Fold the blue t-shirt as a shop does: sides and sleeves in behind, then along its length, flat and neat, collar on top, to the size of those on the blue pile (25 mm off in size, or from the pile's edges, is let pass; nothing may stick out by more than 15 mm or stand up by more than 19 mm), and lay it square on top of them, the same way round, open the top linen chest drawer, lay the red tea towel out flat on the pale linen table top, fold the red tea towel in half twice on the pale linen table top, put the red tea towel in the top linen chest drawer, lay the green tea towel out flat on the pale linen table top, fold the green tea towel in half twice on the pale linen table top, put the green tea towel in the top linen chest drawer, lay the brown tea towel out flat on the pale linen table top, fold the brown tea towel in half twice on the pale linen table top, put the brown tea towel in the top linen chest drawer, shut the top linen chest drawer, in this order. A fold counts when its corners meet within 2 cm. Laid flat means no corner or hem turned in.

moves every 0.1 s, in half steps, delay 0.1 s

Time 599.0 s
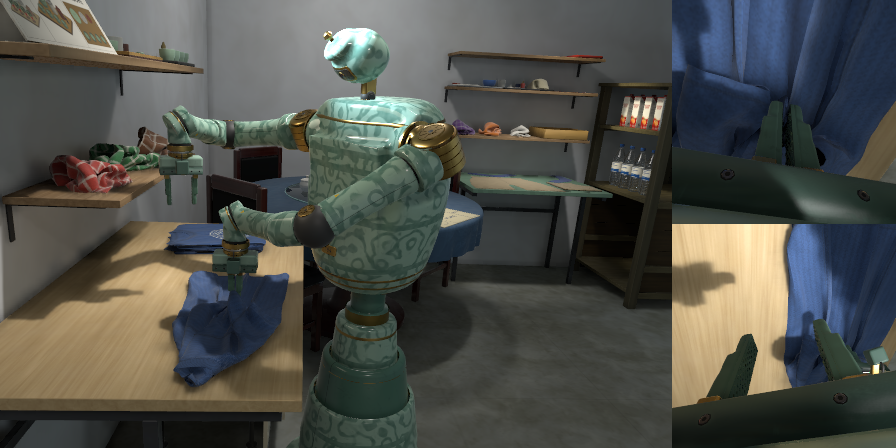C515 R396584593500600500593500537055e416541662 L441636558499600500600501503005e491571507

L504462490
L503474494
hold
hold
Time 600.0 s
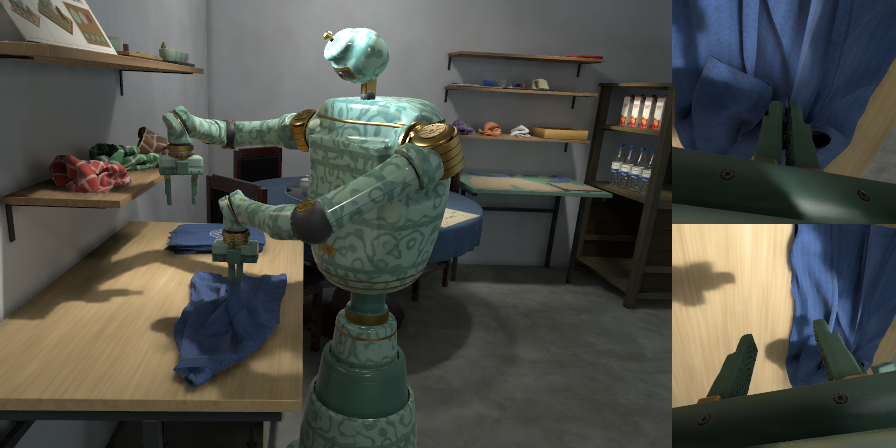C515 R396584593500600500593500537055e416541662 L441631557500600500600500503016e491568505

hold
L500498500500500500517
R503502503500502500500
R506506506500504500500
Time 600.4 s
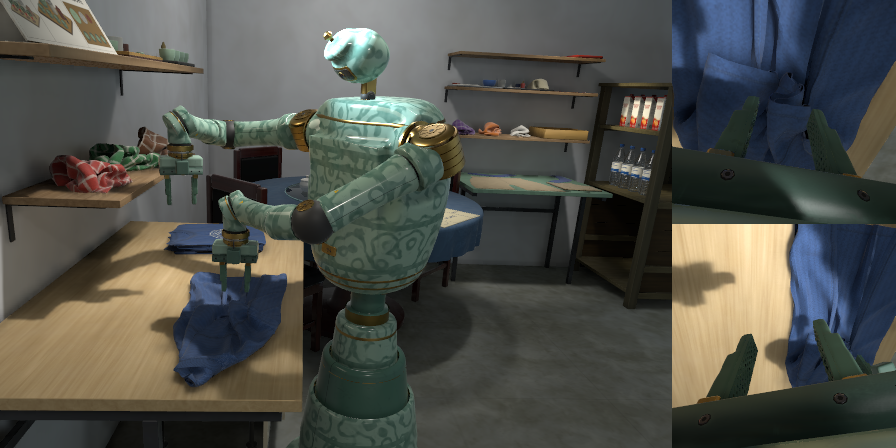C515 R396584593500600500593500537055e416541662 L441631557500600500600500503050e491568505

R512512508500506500500 L503492497
R516518512500506500500 L503478491
R523524516500506500500 L504458484
R527532521500506500500 L505438474
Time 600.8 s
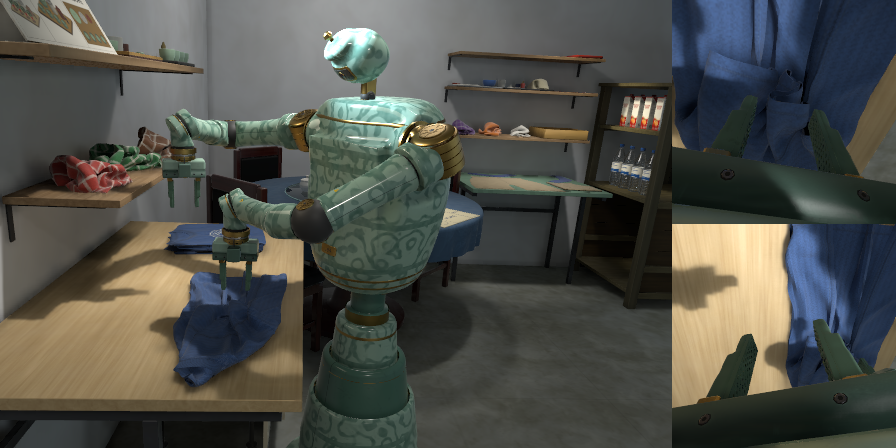C515 R399587595500600500594500533055e418541665 L441628556500600500600500503050e490566502

R530538523500506500500 L506418470
R535542525500504500500 L506406464
R527532521500504500500 L505424472
R513512510 L504464487
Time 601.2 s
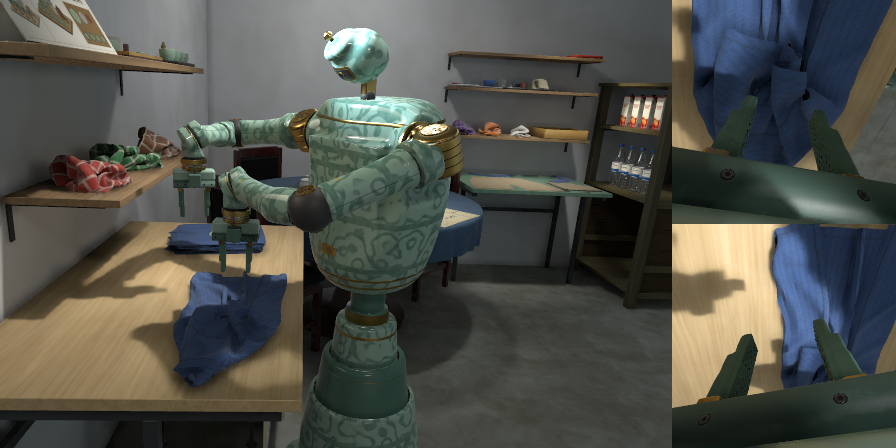C515 R405595600500600500596500529055e422539671 L442611549499600500600501503050e489555493

R503502503
hold
hold
B500500497
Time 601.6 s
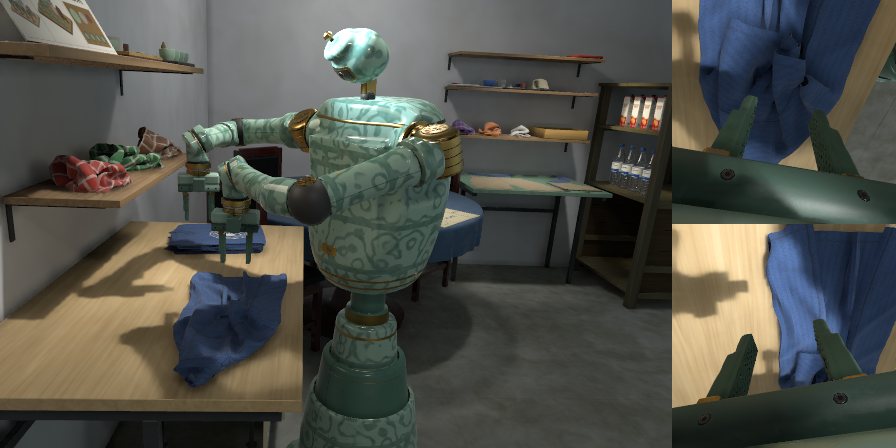C515 R406596601500600500596500528055e422539671 L443609548500600500600500503050e489554493

B499501487
B497503474
B496505461
B496506449
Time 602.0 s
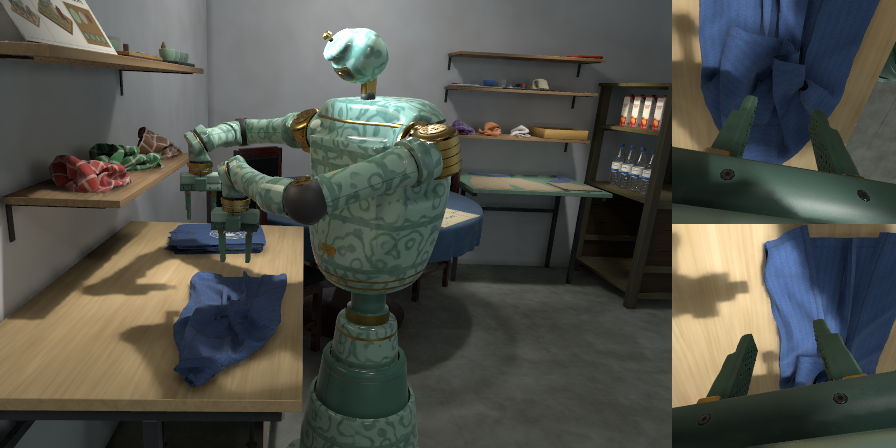C515 R408596607500600500597500523055e430539678 L442609553500600500600500498050e485554496

B495507439
B495508432
B494509427
R503498500 B494510424
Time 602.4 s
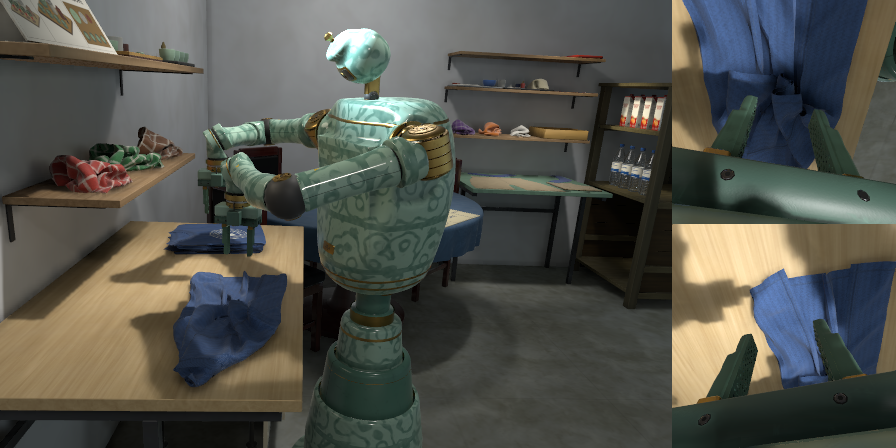C515 R418596628500600500600500505055e455539694 L442609568500600500598500479050e472554505

B494510423
B494509426
B494508428
B495507437
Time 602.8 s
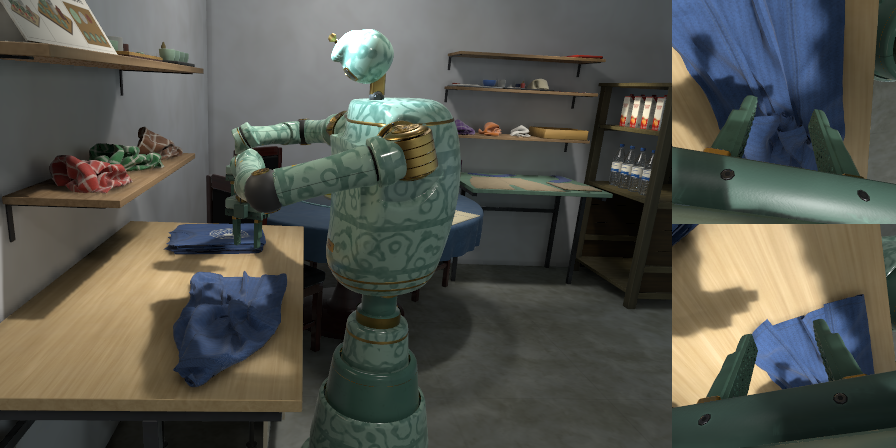C515 R436596649500600500598500483055e486539706 L445609586500600500591500458050e461554517

B495506447
B496505457
B497504469
B499502483
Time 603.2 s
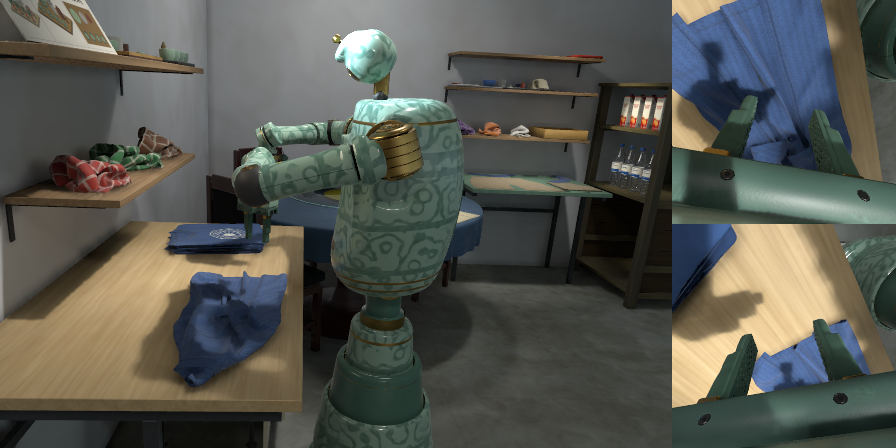C515 R450596661500600500595500468055e505539710 L450608597500600500584500445050e456554526

hold
L499500499
hold
hold
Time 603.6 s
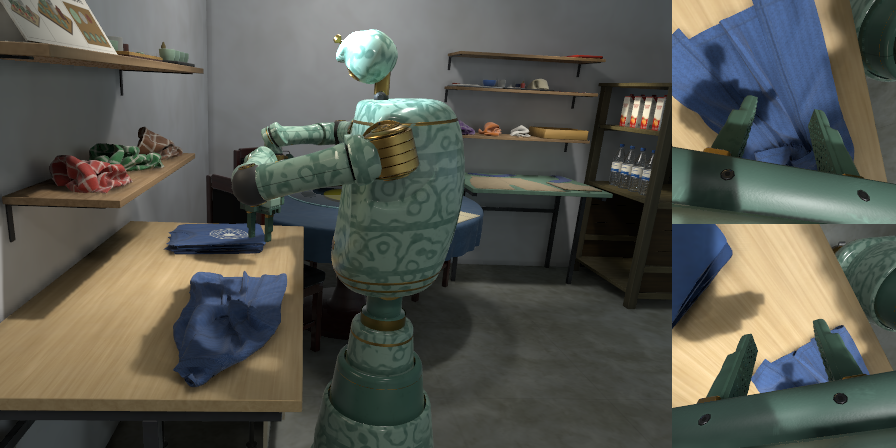C515 R452596663500600500594500467055e506539710 L450609598500600500583500444050e456554526

hold
hold
R473514477500494500500 L484506474500488500500
R444528455500486500500 L467512447500476500500
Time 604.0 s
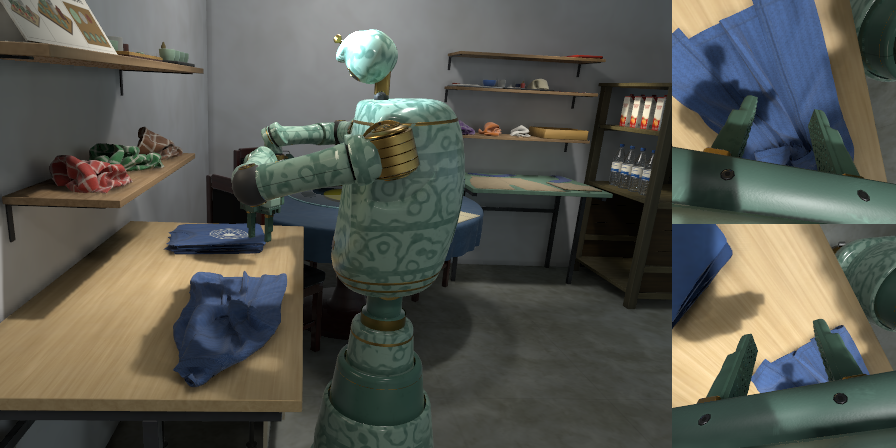C515 R451596662500600500594500467055e504541709 L450609598500600500583500444050e455554525

R428534442500482500500 L457516432500472500500
R428534442501482501500 L457516435500472500503
R429534444501484501500 L460514437500472500500
R431532445500484503497 L463514437500472500500
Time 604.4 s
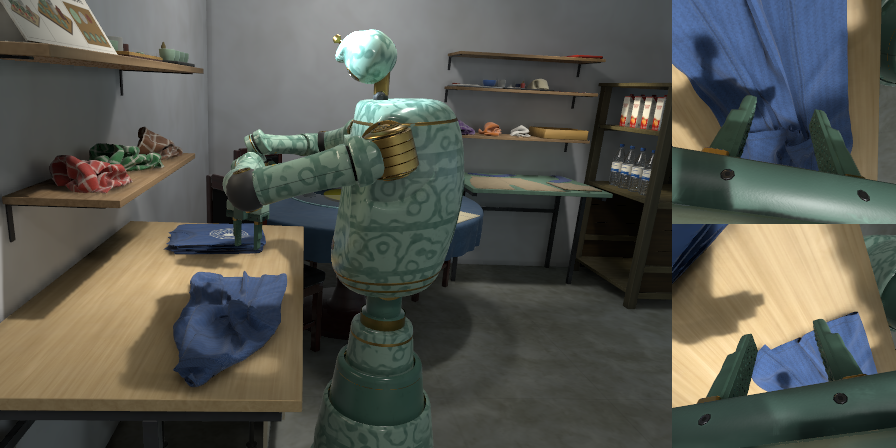C515 R437604650501600500598499479055e487553699 L441612585500600500593500462053e455555512

R429534444500482503500 L460514435500470500500
R429534444501482501500 L460516435500470500500
R429534444501484501500 L460514437500472500500
R429534444500484503500 L460514437500472500503
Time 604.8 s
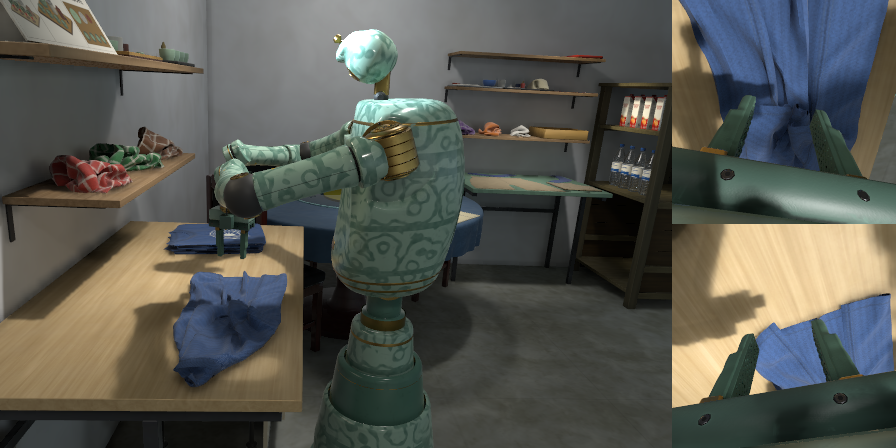C515 R422611639501600500600499492052e473561685 L433615571500600500599500483053e456556501

R431534445500484503500 L460514437500472500500
R435530449500484503500 L463514440500474500500
R460518467500490503500 L478508462500484500500
R484506488 L493502485
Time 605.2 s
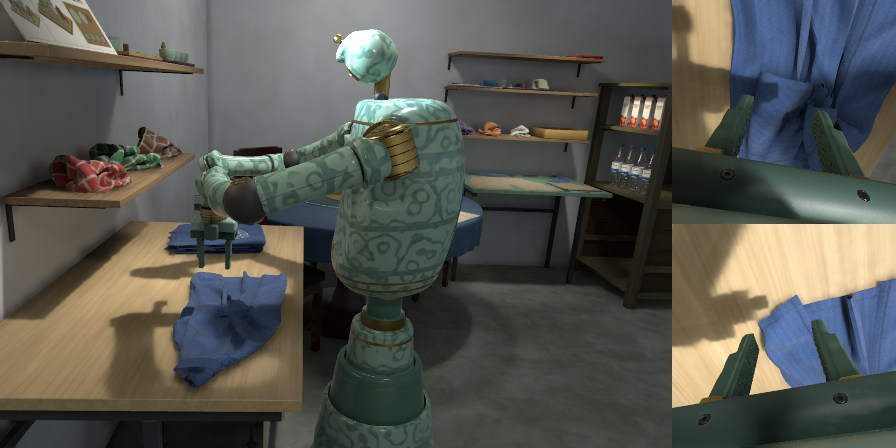C515 R408618628501600500600499503052e465565671 L425619558500600500600500502056e458557494

hold
hold
L501500501
hold
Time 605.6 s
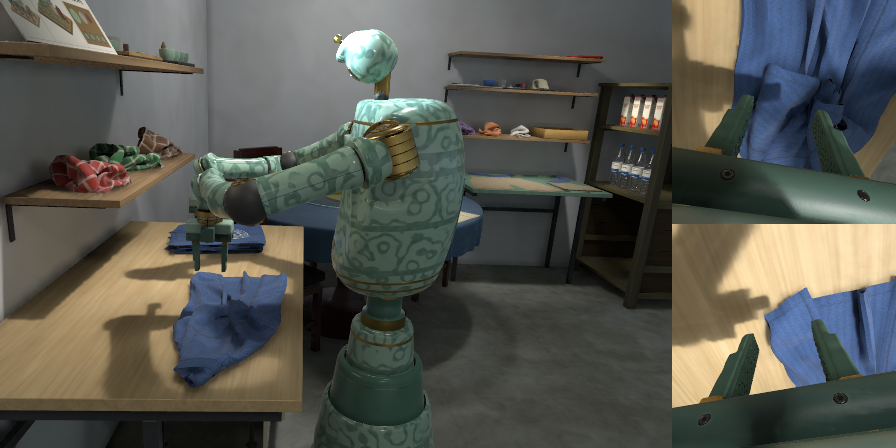C515 R407619627500600500600500503052e465565671 L425619558500600500600500503056e458557494

hold
hold
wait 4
L493528487
L484556474500498500503
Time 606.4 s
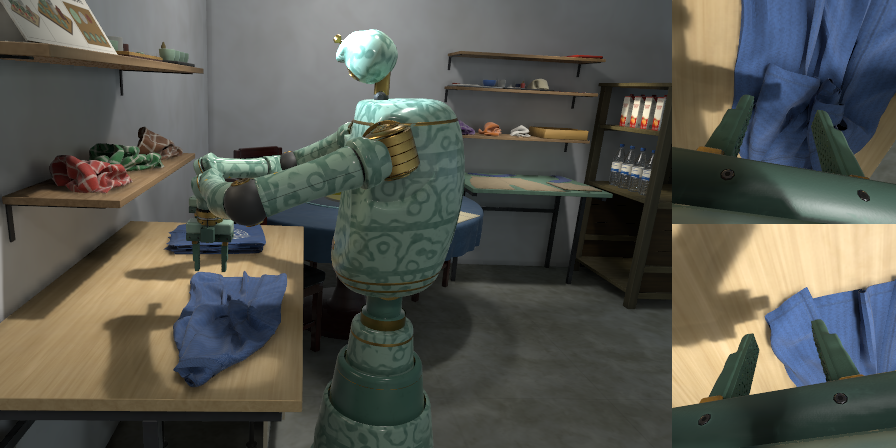C515 R407619627500600500600500503052e465565671 L425619558500600500600500503056e459558494

R500500500 L484566468
L485560472
L490554482
L494548489
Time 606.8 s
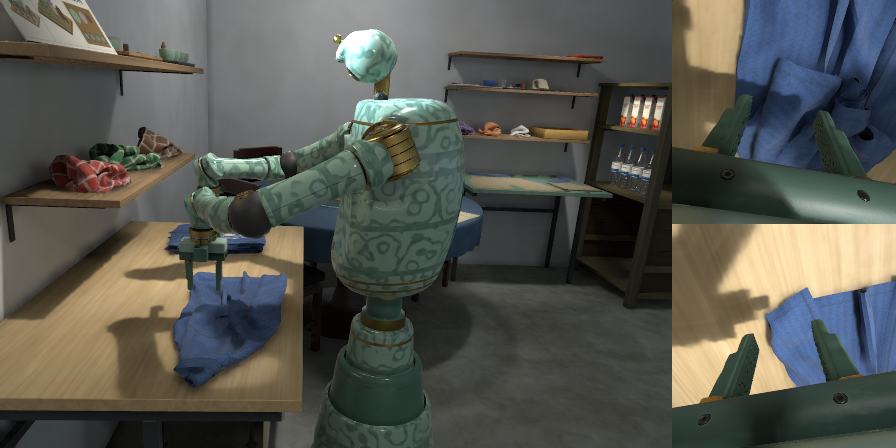C515 R407619627500600500600500503052e465565671 L421633552500600500600500504059e462565494

L497540494
L500536497500500500503
L501532499
L501530499
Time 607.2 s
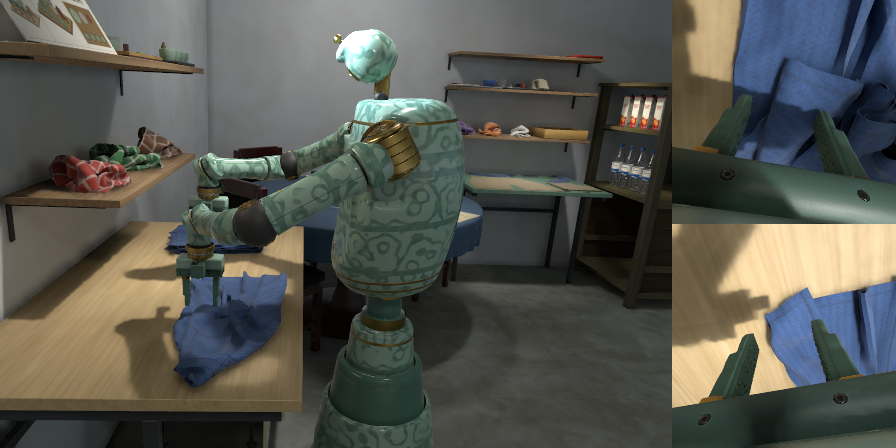C515 R407619627500600500600500503052e465565671 L421641551501600500600499504062e463569496

L500526500
L500520500
hold
hold
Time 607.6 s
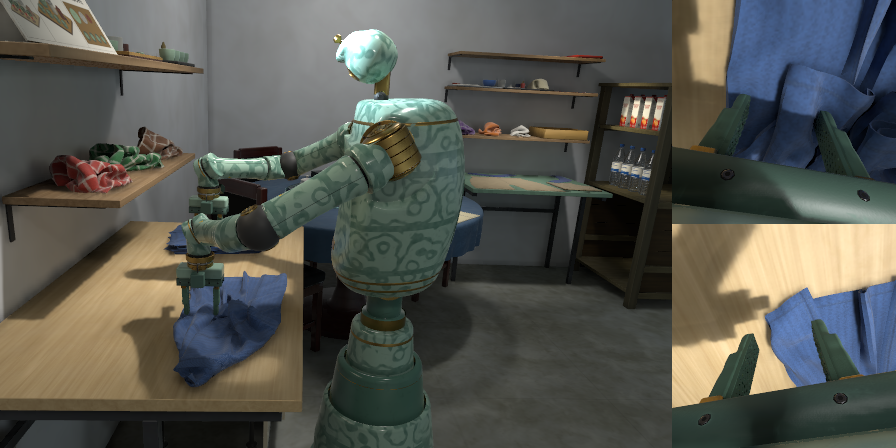C515 R407619627500600500600500503052e465565671 L421647551501600500600499504062e464571497

hold
hold
L500500500499500501490
hold
hold
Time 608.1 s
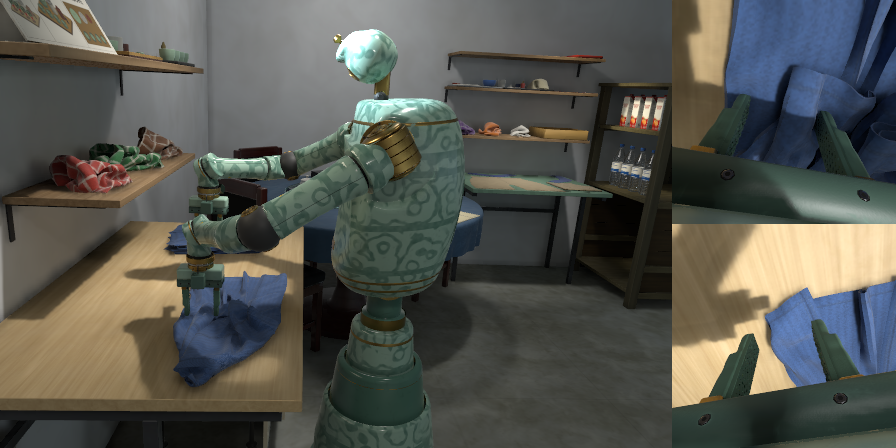C515 R407619627500600500600500503052e465565671 L421647551500600500600500504052e464571497

hold
L500500500501500501492
hold
hold
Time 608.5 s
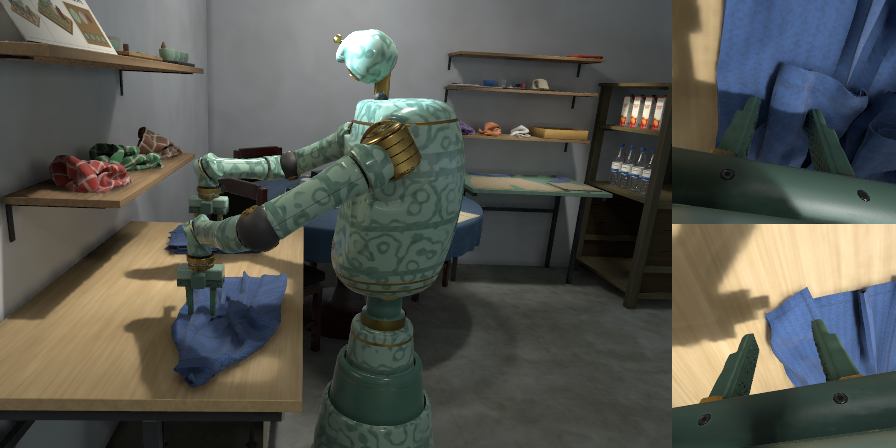C515 R407619627500600500600500503052e465565671 L420647551500600500600500504045e464571497

L501500501500500500490
hold
hold
L501500499500500500492
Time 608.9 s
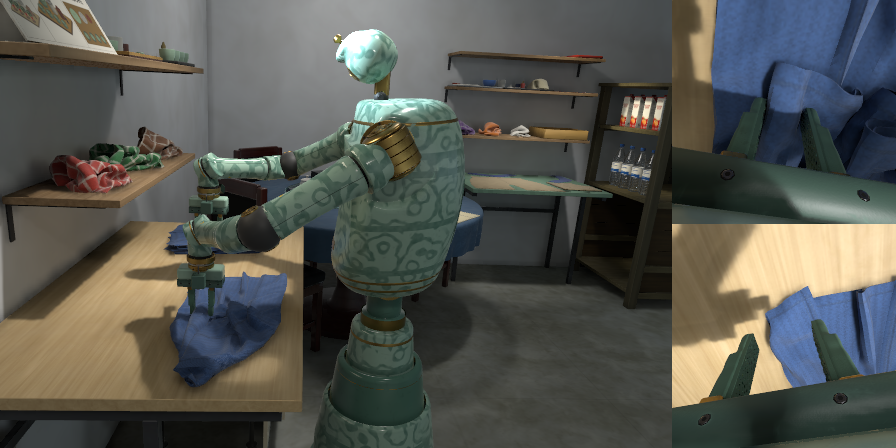C515 R407619627500600500600500503052e465565671 L421647551500600500600500504035e464571497

hold
hold
L500500500500500500490
hold
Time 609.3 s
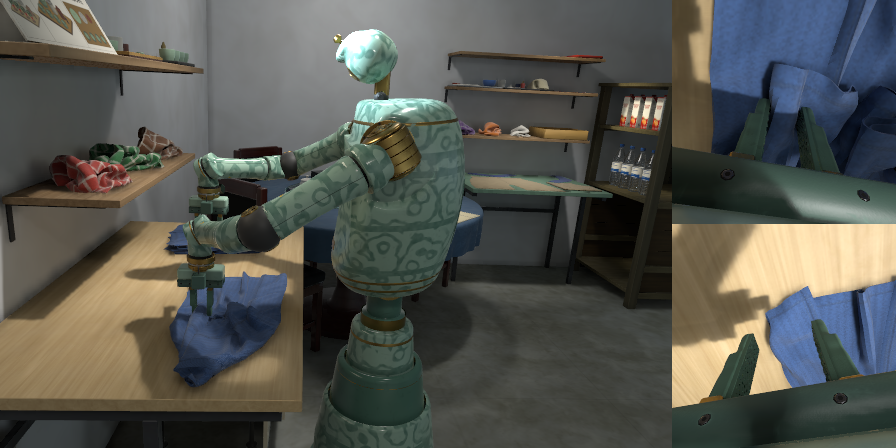C515 R407619627500600500600500503052e465565671 L421647551500600500600500504017e464571497

hold
L500500500500500500492
hold
hold
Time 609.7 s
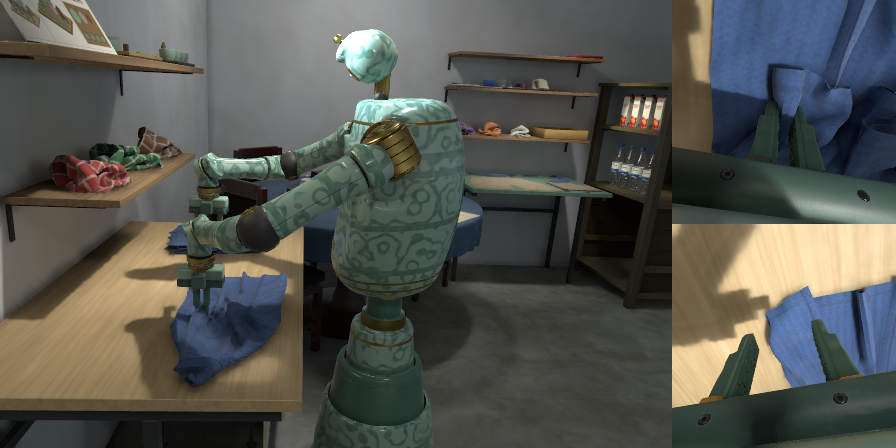C515 R407619627500600500600500503052e465565671 L421646551500600500600500504010e464571497

L500500500500500500495
L500500500500500500495
hold
hold
hold
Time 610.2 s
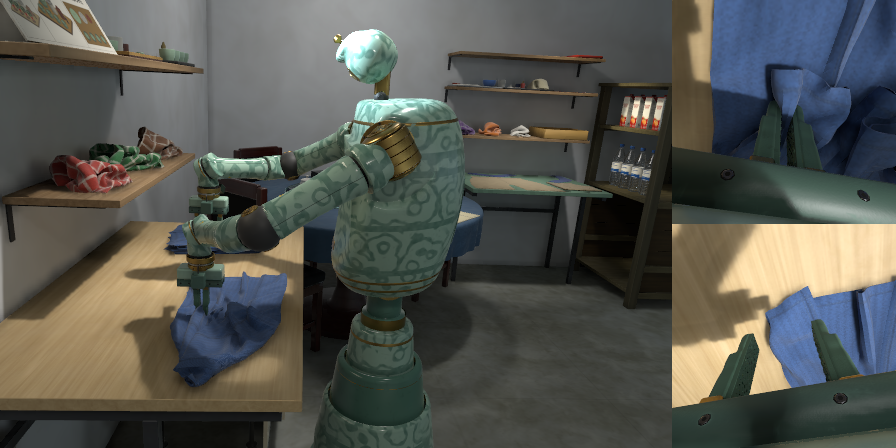C515 R407619627500600500600500503052e465565671 L421646551500600500600500504008e464571497

hold
L498484496
L497466494
L494456494
L496456493
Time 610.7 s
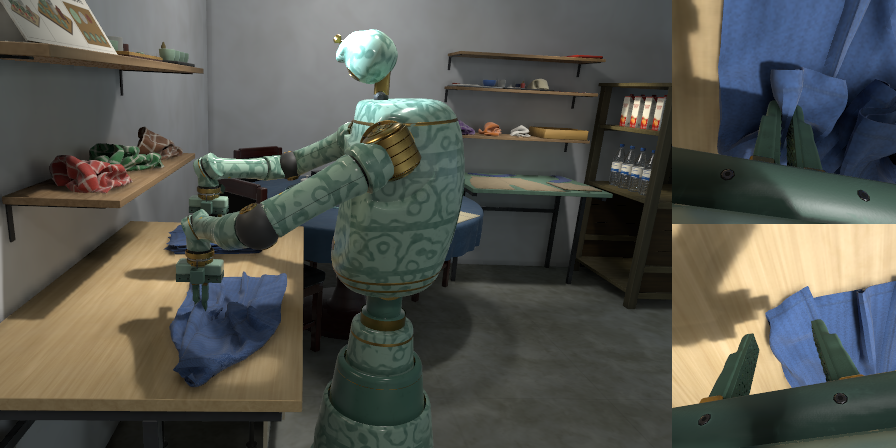C515 R407619627500600500600500503052e465565671 L420641550500600500600500504007e463568495

L497456494
L496454496
L494454494
L496456493
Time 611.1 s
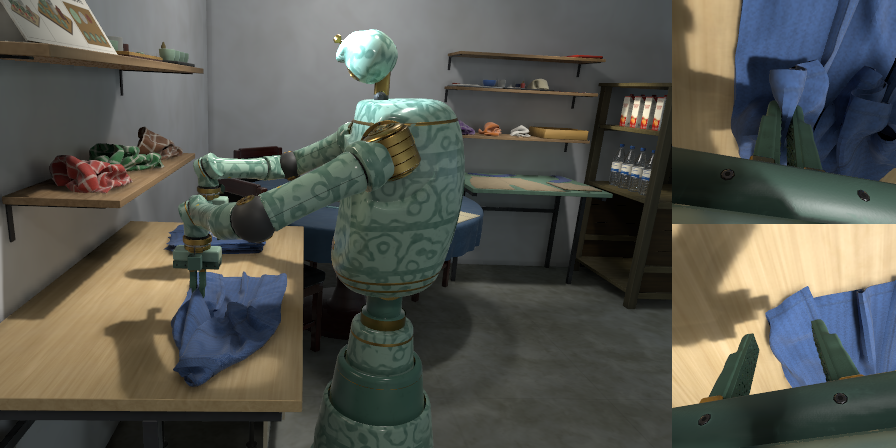C515 R407619627500600500600500503052e465565671 L419631549500600500600500504007e462563492

L497456494
L496458496
L497474497
hold
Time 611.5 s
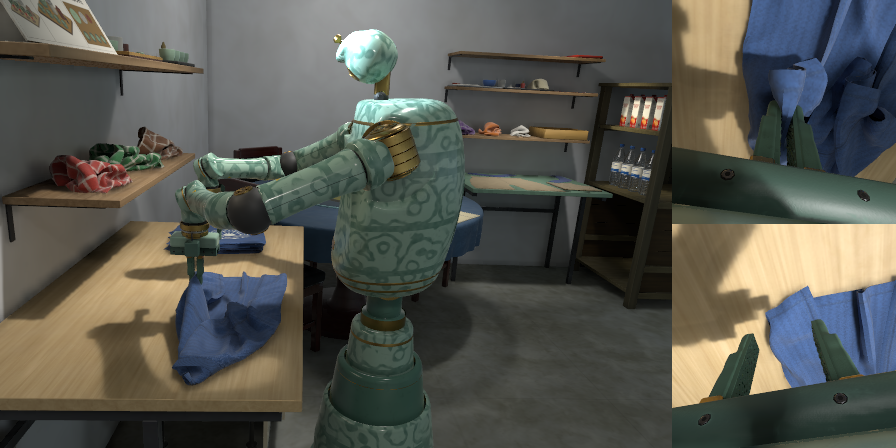C515 R407619627500600500600500503052e465565671 L418624548500600500600500504007e460559490

hold
hold
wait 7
R503498503 L493476490
R504496504 L484452482
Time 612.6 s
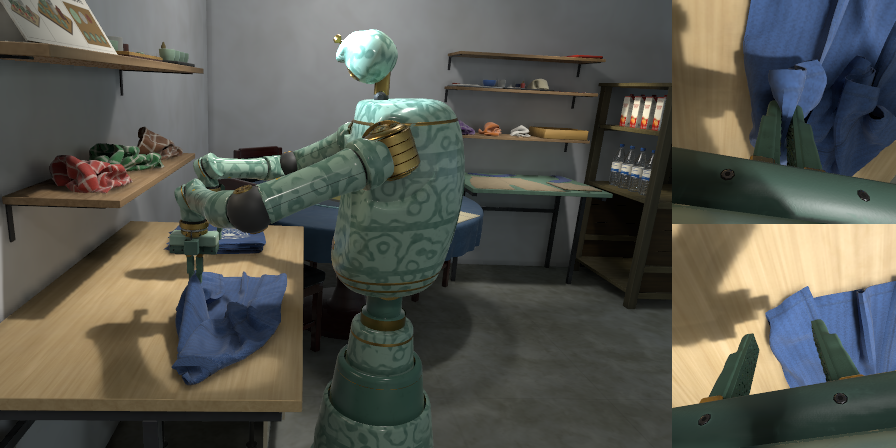C515 R407619627500600500600500503052e465565671 L418624547500600500600500504007e460558490

R503496506 L481442479
R503496506 L481444479
L482446478
R504496504 L484446479
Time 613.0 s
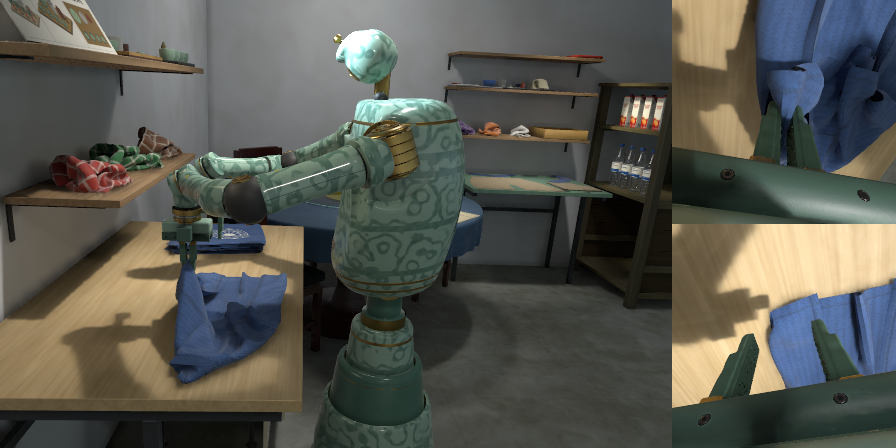C515 R408618629500600500600500503052e466565672 L413612543500600500600500504007e459551487

R504496504 L484448482
R503498506 L484448482
R503498506 L484450482
R503496506 L484452482
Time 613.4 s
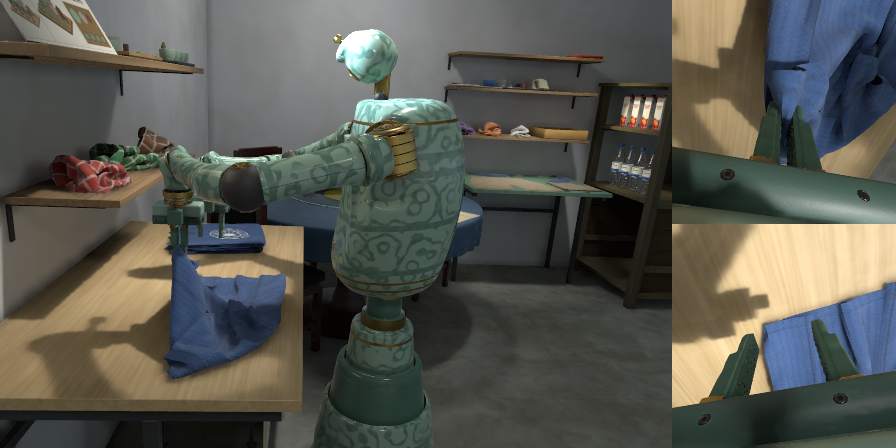C515 R408618629500600500600500503052e466564673 L410601539500600500600500504007e458545485

R504496504 L484452482500500506500
R503496503 L483452483499500513500
R503496503 L484452485499500516500
R503496506 L484454485499500516500
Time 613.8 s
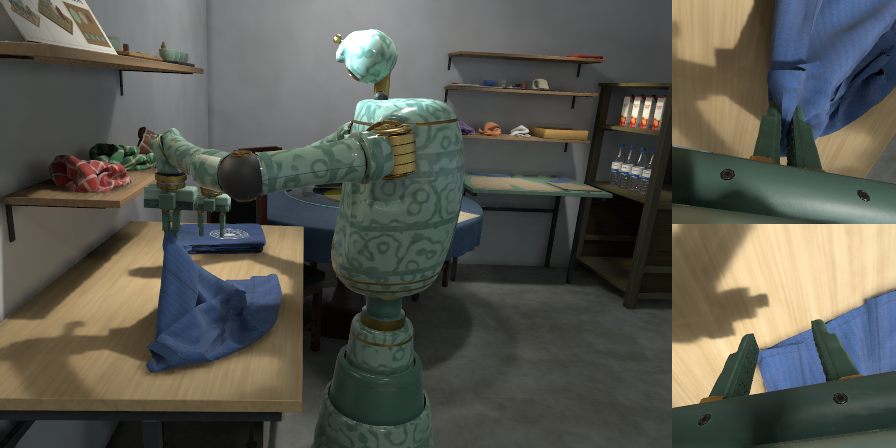C515 R409617630500600500600500503052e466564674 L406591535494600500600506504007e458540482

R503496506 L484456485499500513500
R503498506 L484456485499500513500
R503498506 L484456485500500514500
R504496504 L485458486499500516500
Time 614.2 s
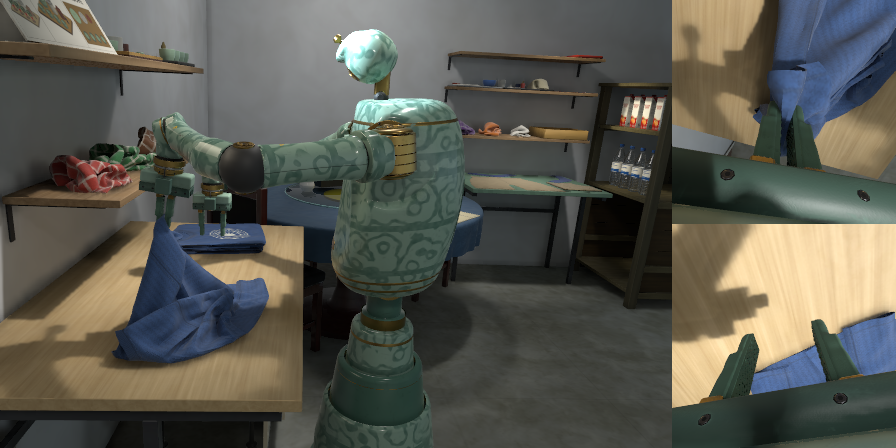C515 R409617631500600500600500503052e467564675 L402582532484599500599516504007e459536479

R504496504 L485458486498500514500
R503496506 L486460489499500513500
L491476492500500508500
L497490497
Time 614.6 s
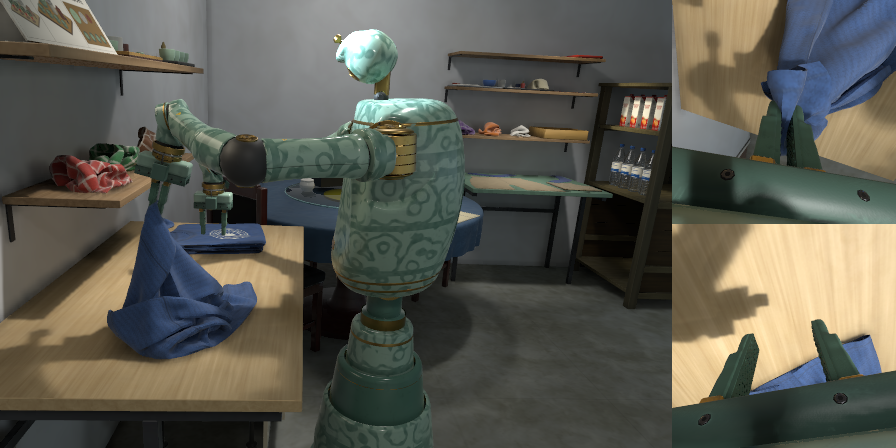C515 R410616633500600500600500503052e467563676 L399574529475597499597525504007e460533477

hold
hold
hold
hold
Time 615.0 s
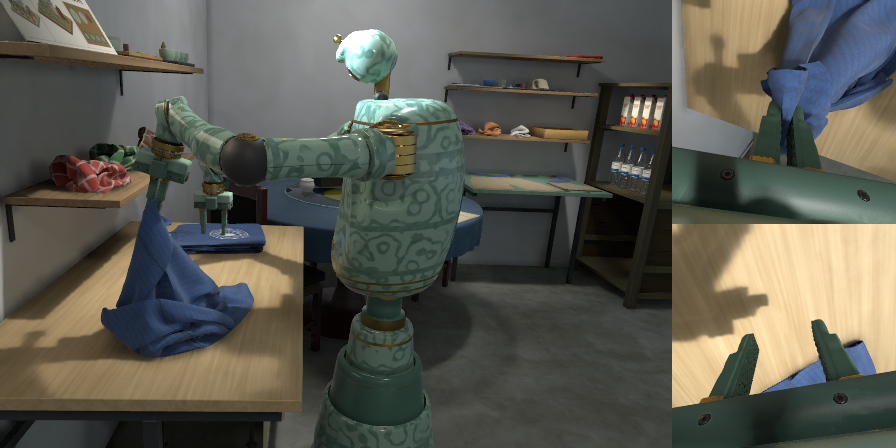C515 R410616633500600500600500503052e467563676 L399573529474597499597526504007e460533477

hold
hold
hold
hold
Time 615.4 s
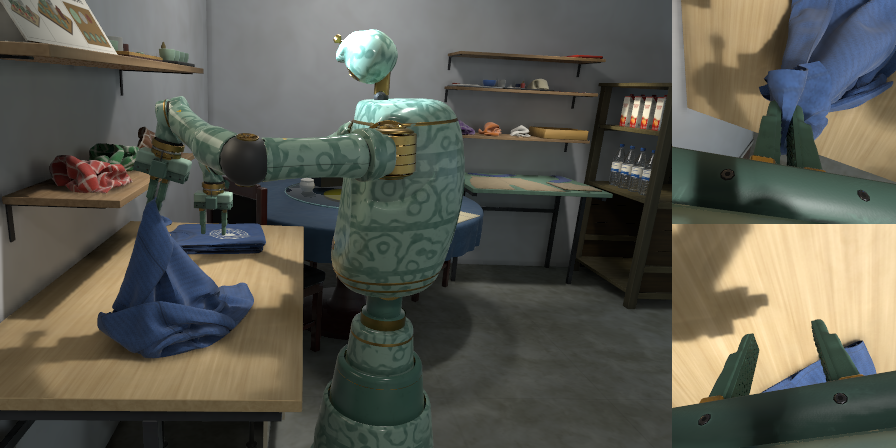C515 R410616633500600500600500503052e467563676 L399573529474597499597526504007e460533477

hold
hold
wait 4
R502494480 L518496492
R502488463 L534492485
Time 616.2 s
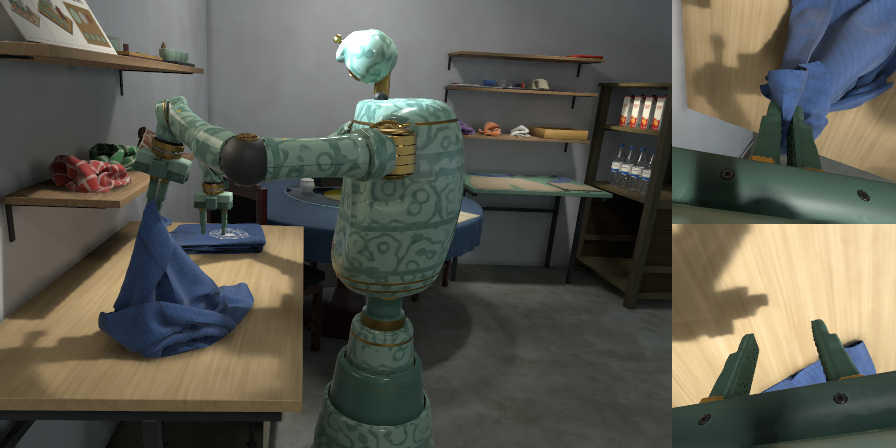C515 R410616631500600500600500503052e467563675 L400573529474597499597526504007e461533476

R503484453 L543490480
R503486456 L542490482
R504486455 L541492483
R503486456 L541492483
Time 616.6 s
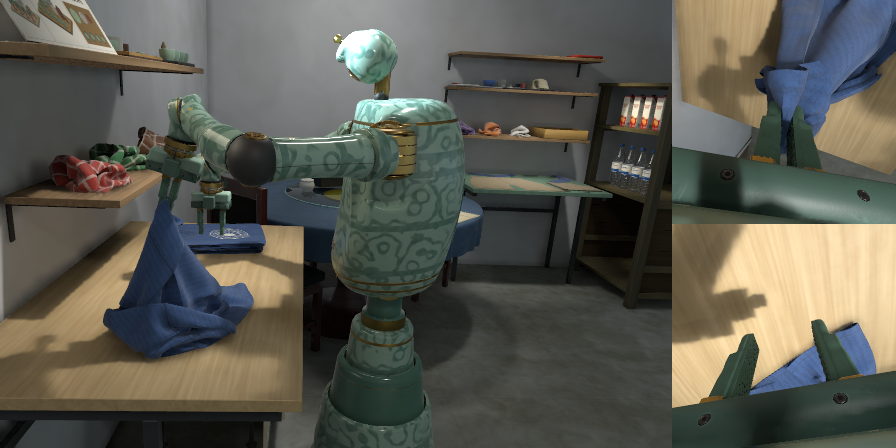C515 R410613622500600500600500503052e463562670 L408571525474597499596526504007e465532469

R502486455 L542492482
R503486456 L542492482e522500471
R503486456 L539490482
R503486456 L541490483
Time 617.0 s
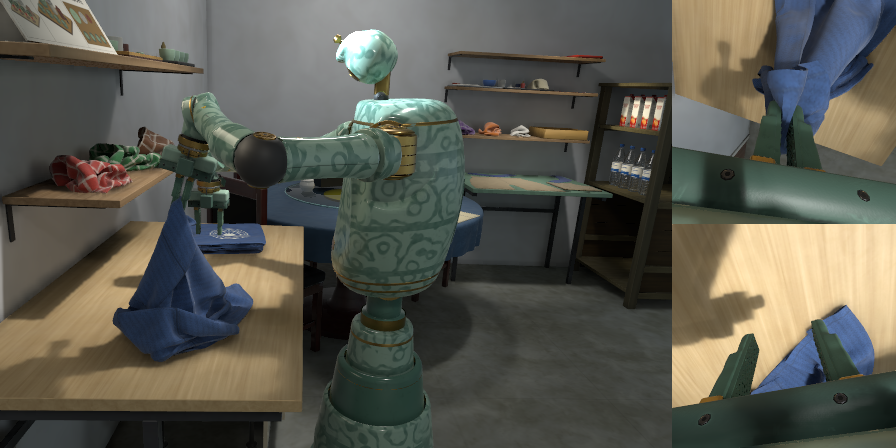C515 R410610612500600500600500503052e460561665 L417570521474597499596526504007e470531463

R503484456 L541490483
R503484456 L542492482
R503486456 L542492482
R503486456 L541492483
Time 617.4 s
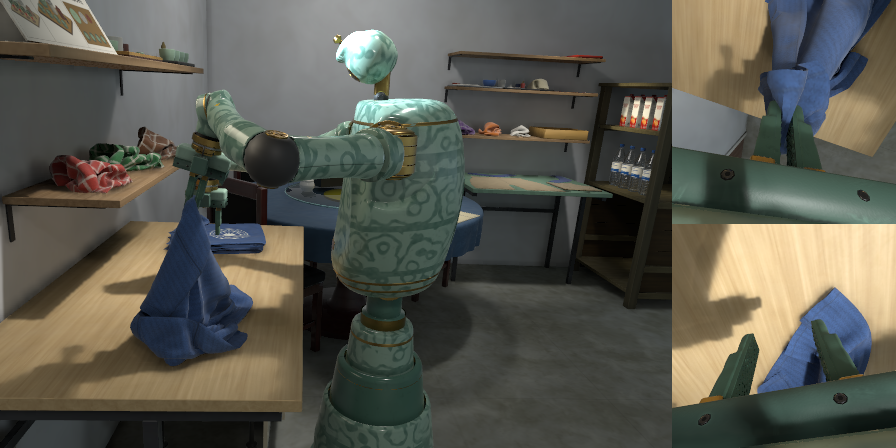C515 R411607603500600501600500503052e456559658 L426568518474597499596526504007e475529457

R503486456e489498465 L539492485
R503486456 L541490483
R503488456 L541490483
R503488459 L538492483
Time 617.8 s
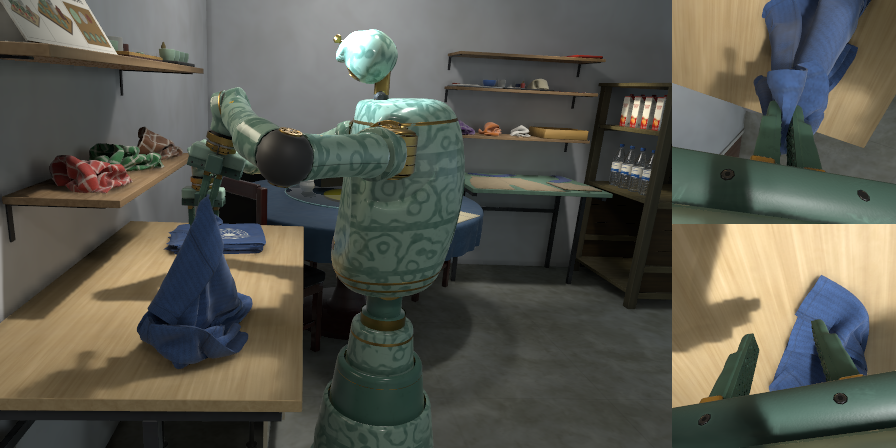C515 R411605593500600500600500503052e454558651 L434566514474597499596526504007e481528452

R501490473 L524494489
R501496490
hold
hold
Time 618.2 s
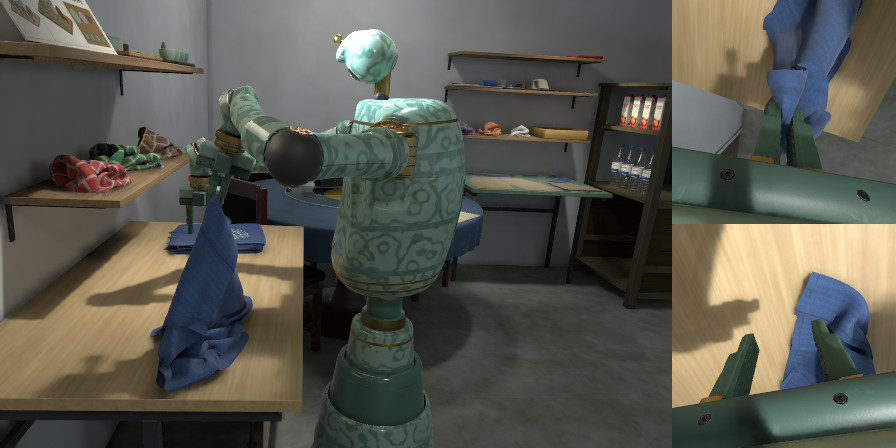C515 R411604590500600500600500503052e453557648 L437566513474597499597526504007e483527451

hold
hold
hold
hold
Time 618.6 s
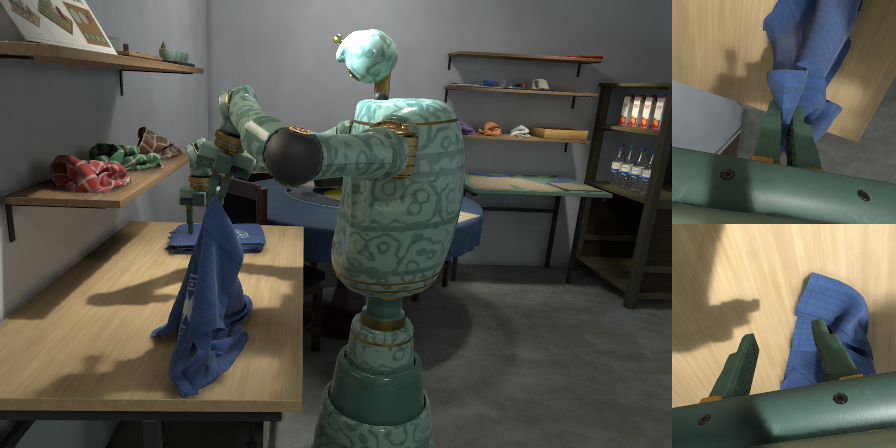C515 R411604590500600500600500503052e453557648 L437566513474597499597526504007e483527451

hold
hold
hold
hold
